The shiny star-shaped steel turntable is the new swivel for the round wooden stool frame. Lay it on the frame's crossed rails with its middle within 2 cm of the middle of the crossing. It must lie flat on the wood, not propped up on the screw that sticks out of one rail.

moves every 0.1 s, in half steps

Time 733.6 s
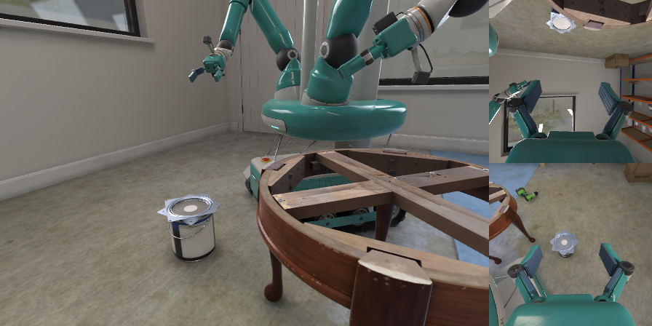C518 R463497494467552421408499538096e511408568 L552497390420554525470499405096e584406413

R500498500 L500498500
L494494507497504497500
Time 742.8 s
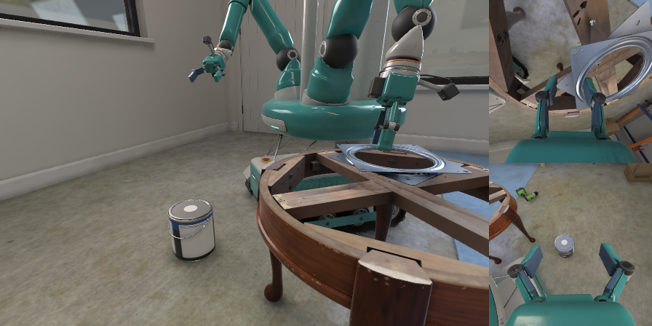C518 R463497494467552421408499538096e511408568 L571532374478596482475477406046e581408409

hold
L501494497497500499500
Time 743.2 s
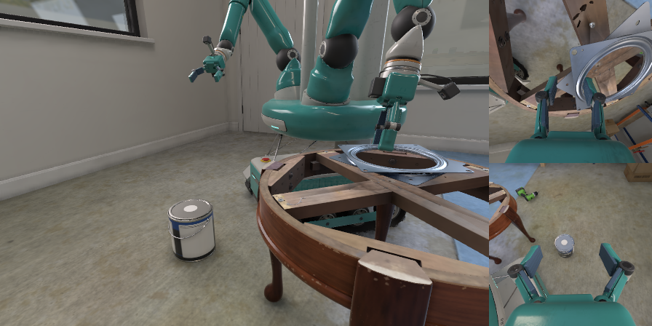C518 R463497494467552421408499538096e511408568 L571532374479596481475476406046e581408409

hold
hold
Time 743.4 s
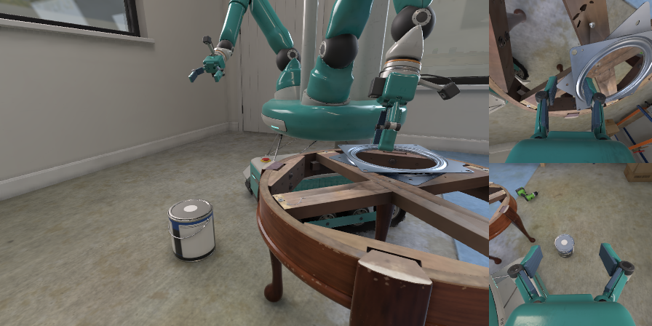C518 R463497494467552421408499538096e511408568 L571532374479596481475476406046e581408409

hold
L499494498
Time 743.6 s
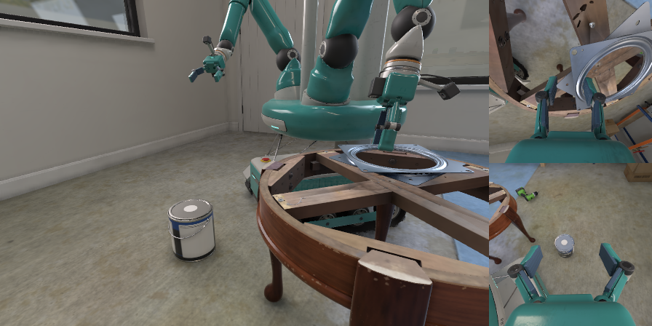C518 R463497494467552421408499538096e511408568 L571532374479596481475476406046e581408409

hold
hold
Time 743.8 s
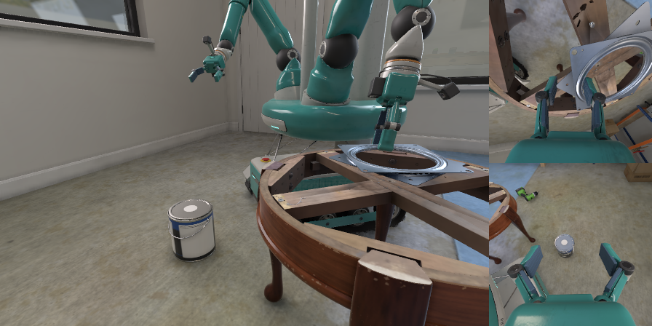C518 R463497494467552421408499538096e511408568 L571532374479596481475476406046e581408409

L497510497496502501500
L493526498
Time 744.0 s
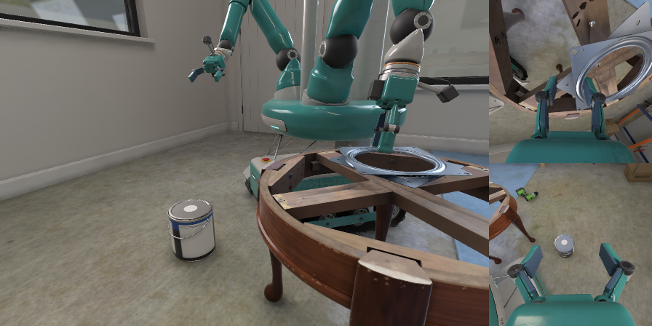C518 R463497494467552421408499538096e511408568 L570534374479596481474475407046e581409408

L496532500498502501500
L499526498
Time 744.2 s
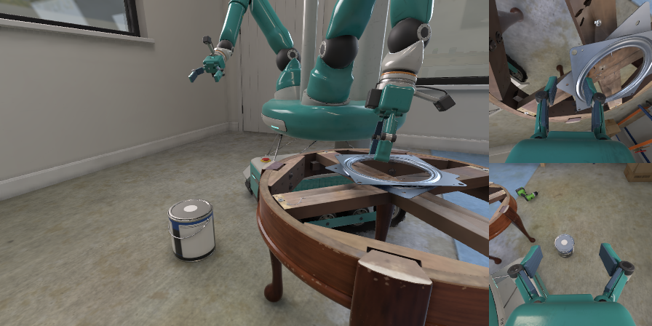C518 R463497494467552421408499538096e511408568 L570538374479596481474475407046e582412404

L501520497
L500512500
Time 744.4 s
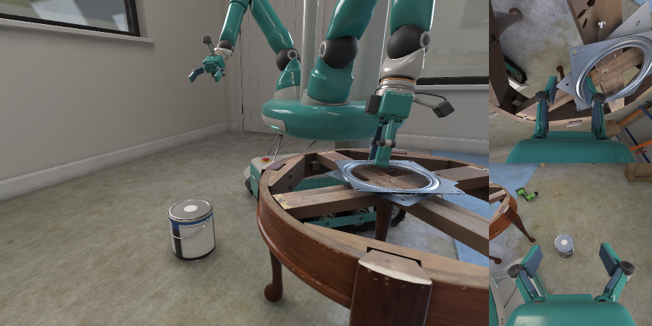C518 R463497494467552421408499538096e511408568 L570541374478596481474475407046e582414401

L500508500
L500504500
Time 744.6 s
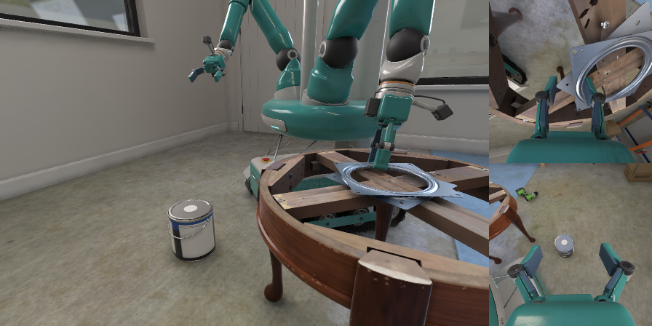C518 R463497494467552421408499538096e511408568 L570542374478596481474475407046e582416400

L501500497
hold
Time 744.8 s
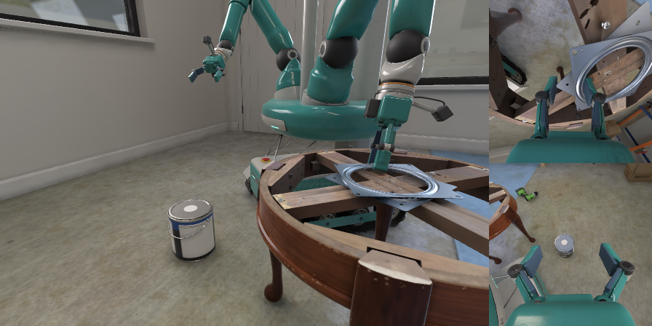C518 R463497494467552421408499538096e511408568 L570542374478596481474475407046e582416399

hold
hold
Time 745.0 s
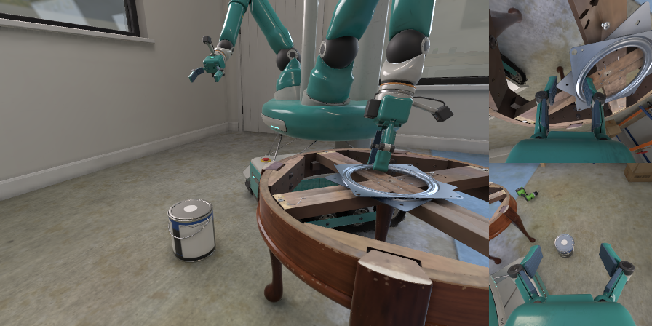C518 R463497494467552421408499538096e511408568 L570542374478596481474475407046e582416399

L500496500500500500520
hold
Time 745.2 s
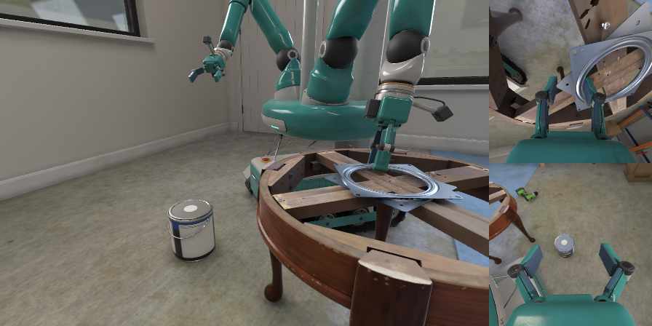C518 R463497494467552421408499538096e511408568 L570542374479596481474476407048e582416399

hold
hold
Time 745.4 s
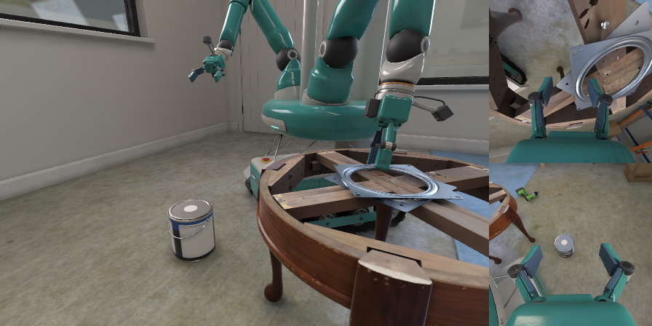C518 R463497494467552421408499538096e511408568 L570542374479596481474475407066e582416399

hold
hold
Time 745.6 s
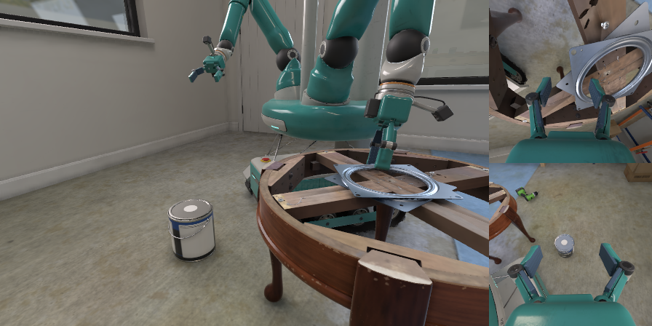C518 R463497494467552421408499538096e511408568 L570542374479596481474475407066e582416399

L503488501
L507468506
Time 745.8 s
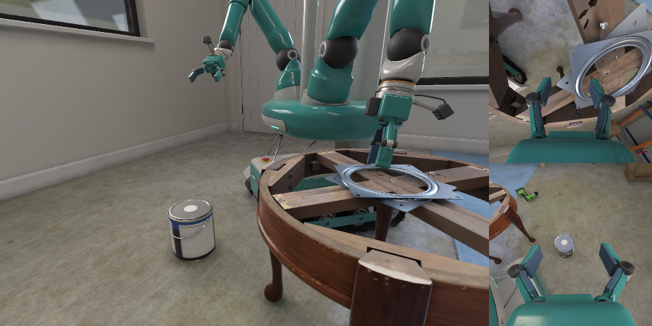C518 R463497494467552421408499538096e511408568 L570541374478596481474475407066e582415400

L512448508
L513436512
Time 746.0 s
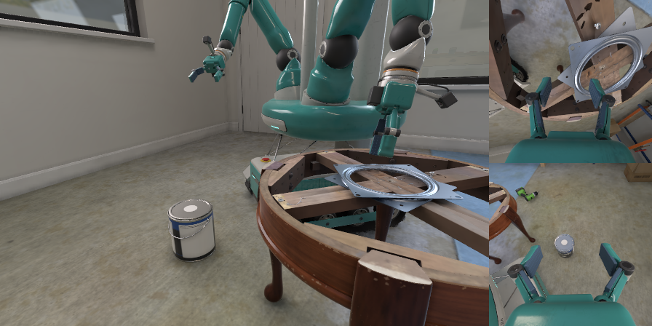C518 R463497494467552421408499538096e511408568 L571534375478596480473475407066e582411406

L513430512
L515422511500500500500
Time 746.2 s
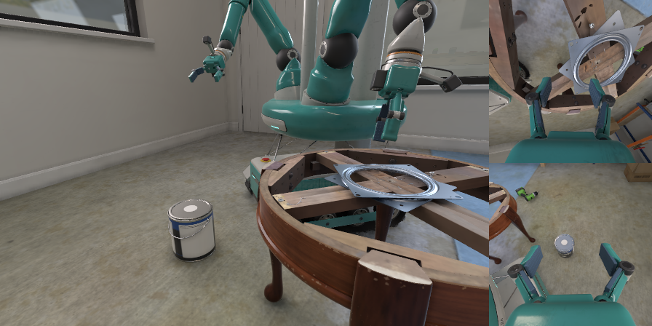C518 R463497494467552421408499538096e511408568 L573526376478596480473475407066e581406414

L516414513
L517418515
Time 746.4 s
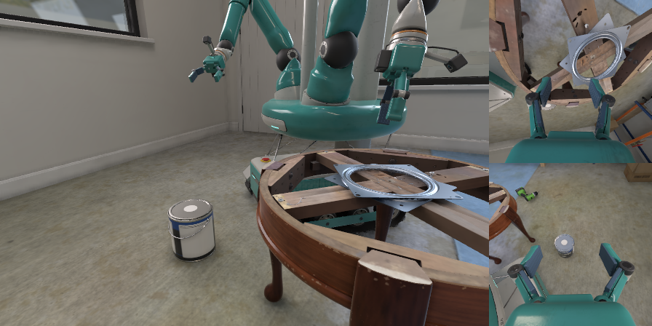C518 R463497494467552421408499538096e511408568 L575517378478596480473474407066e579401424

L513434512
L507458506
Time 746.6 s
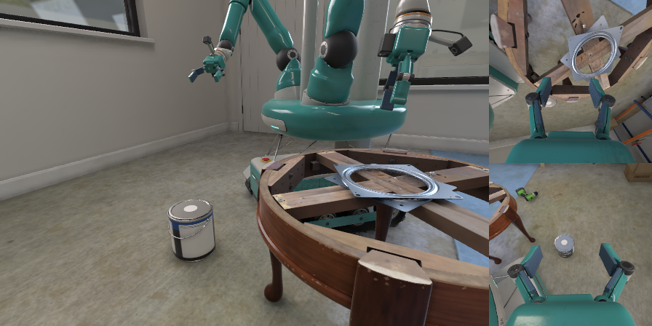C518 R463497494467552421408499538096e511408568 L576511379479596480474474407066e577398432

L503482503
hold
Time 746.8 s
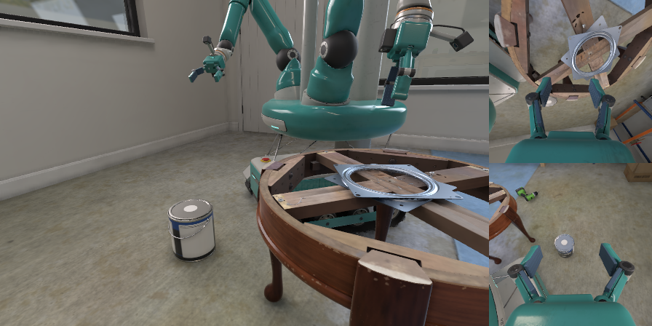C518 R463497494467552421408499538096e511408568 L576510379479596480474475407066e577398434

hold
hold
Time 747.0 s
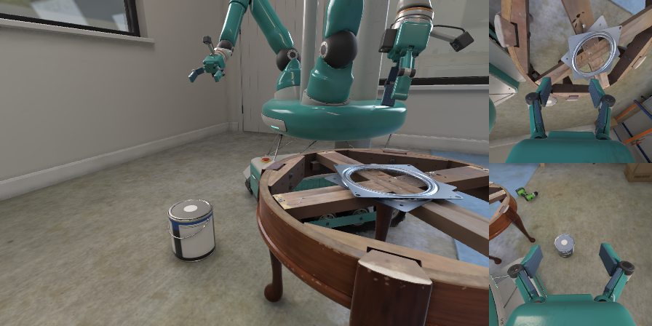C518 R463497494467552421408499538096e511408568 L576510379478596480474475407066e577398434

hold
hold
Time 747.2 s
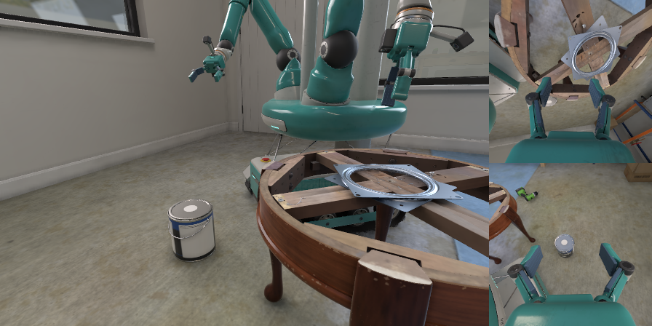C518 R463497494467552421408499538096e511408568 L576510379478596480474475407066e577398434

L500500500
hold
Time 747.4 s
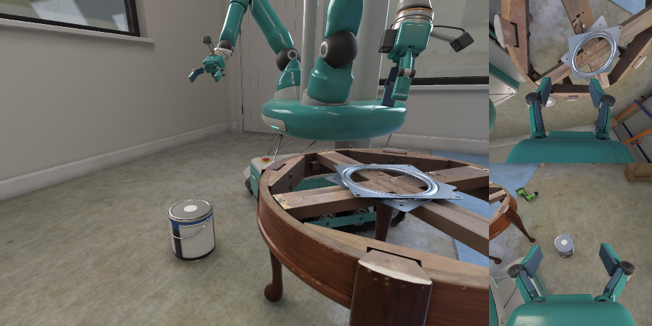C518 R463497494467552421408499538096e511408568 L576510379478596480474475407066e577398434

hold
hold
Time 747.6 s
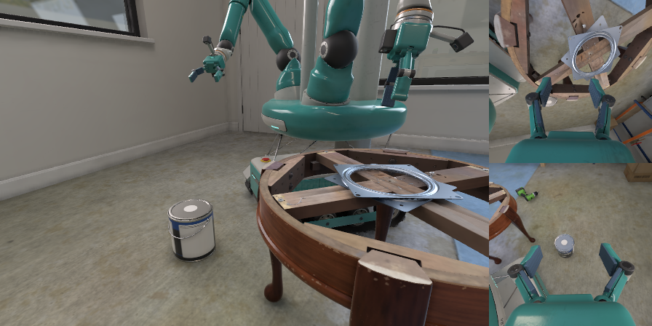C518 R463497494467552421408499538096e511408568 L576510379478596480474475407066e577398434

hold
hold
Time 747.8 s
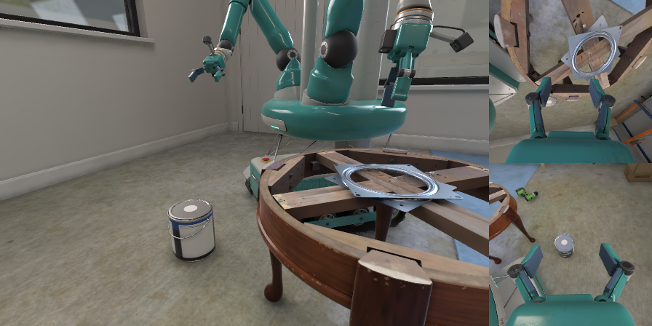C518 R463497494467552421408499538096e511408568 L576510379478596480474475407066e577398434

hold
hold
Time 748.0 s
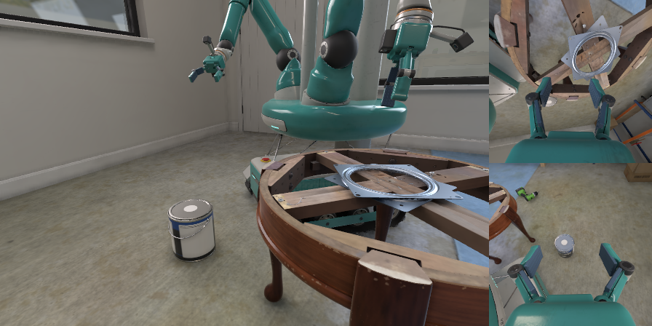C518 R463497494467552421408499538096e511408568 L576510379478596480474475407066e577398434

hold
hold
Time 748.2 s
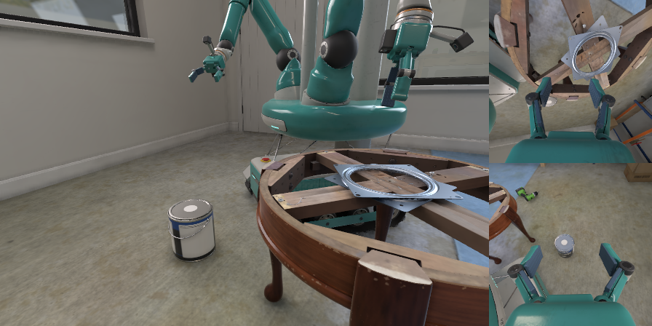C518 R463497494467552421408499538096e511408568 L576510379478596480474475407066e577398434

hold
hold
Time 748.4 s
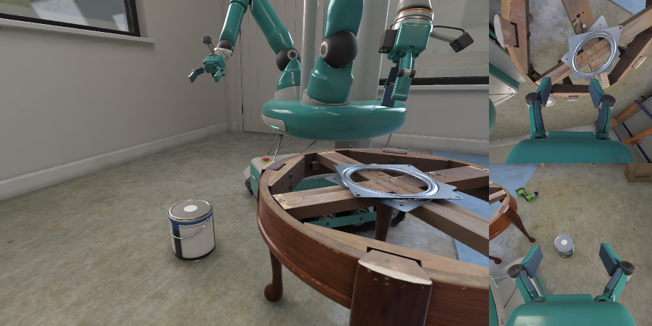C518 R463497494467552421408499538096e511408568 L576510379478596480474475407066e577398434

hold
hold
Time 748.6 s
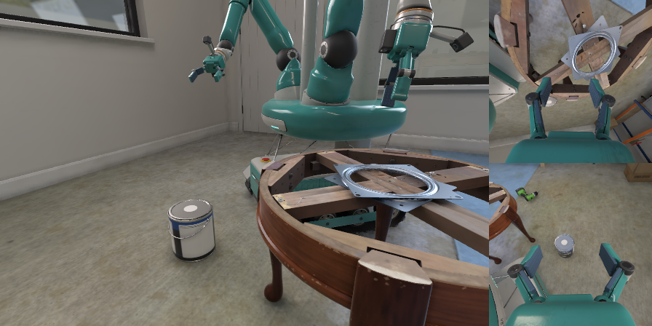C518 R463497494467552421408499538096e511408568 L576510379478596480474475407066e577398434

hold
hold
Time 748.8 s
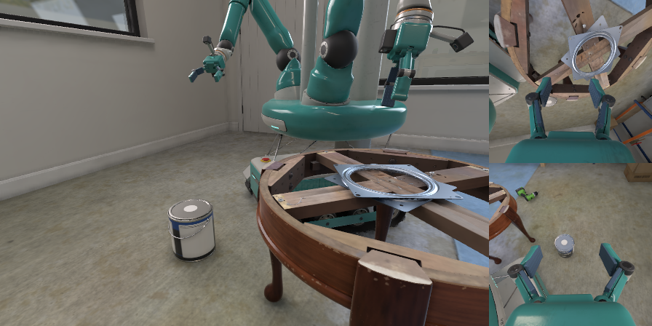C518 R463497494467552421408499538096e511408568 L576510379478596480474475407066e577398434

done
